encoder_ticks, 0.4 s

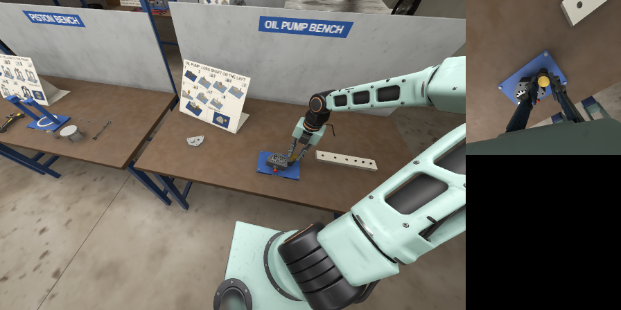R joints 50 40 57 116 -46 49 -126, 457 -38 90, 0 0 -100, -35 -94 0, 26. Torso joints 395. Base. Camera -11 151 671, 56 13 -82, 22 -98 0
2615,2508,2693,3371,1528,2607,611,26,395,0,0,2048

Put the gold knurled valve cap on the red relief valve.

2526,2443,2566,3374,1636,2545,1126,0,394,0,0,2048
